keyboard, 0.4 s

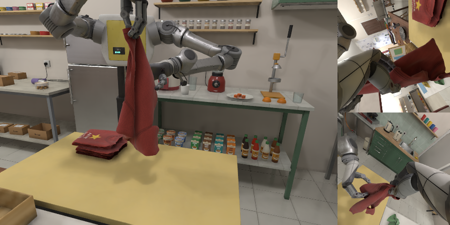R -104 -30 668, 0 100 0, 96 0 -27, 0, tips 17 42 135, 26 53 135, 8 54 136, -11 51 132. L -68 145 727, -18 34 -92, 98 0 -19, 41, tips 13 -19 134, 24 -78 136, 6 -75 136, -11 -76 131. Base. Camera 472, 1 31 95, 100 -2 0

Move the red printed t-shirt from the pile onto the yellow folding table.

L> x15 thumb 1 -5 0 index 0 6 0 middle 0 8 0 ring 0 6 0
